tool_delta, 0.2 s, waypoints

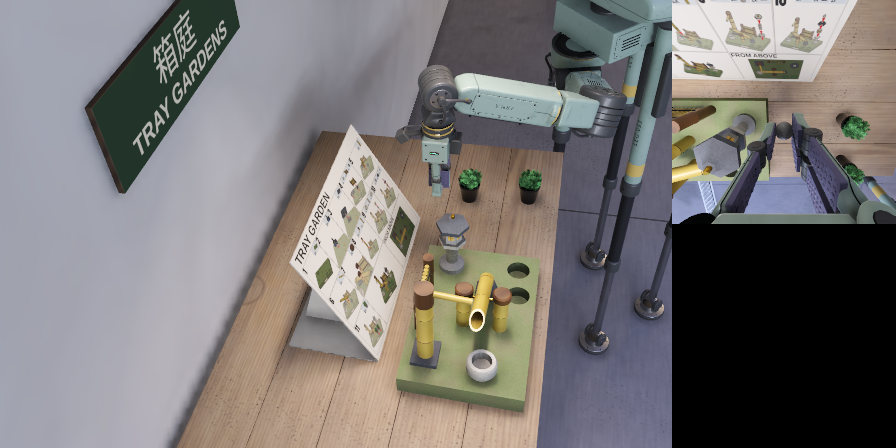R 116 1055 1189, 0 100 1, 26 -1 96, 20. Base. Camera 2091, -7 69 72, 100 10 0

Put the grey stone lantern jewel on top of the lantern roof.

R476452473501500500481
